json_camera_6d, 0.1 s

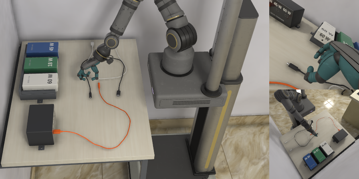R -208 -39 1764, -2 89 46, -100 2 -9, 15, tips 14 20 90, 14 59 91, 5 37 62. Base. Camera 1281, 5 -71 -70
{"arm": {"position": [-0.208, -0.039, 1.764], "rotation": [0.086, 0.463, -0.882, -0.996, 0.018, -0.088], "gripper": 0.015, "thumb": [0.014, 0.020, 0.090], "index": [0.014, 0.059, 0.091], "middle": [0.005, 0.037, 0.062]}, "base": [0.000, 0.000, 0.000]}

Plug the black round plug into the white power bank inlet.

{"arm": {"position": [-0.207, -0.022, 1.770], "rotation": [0.099, 0.463, -0.881, -0.995, 0.027, -0.098], "gripper": 0.015, "thumb": [0.014, 0.020, 0.091], "index": [0.014, 0.059, 0.092], "middle": [0.005, 0.036, 0.062]}, "base": [0.000, 0.000, 0.000]}
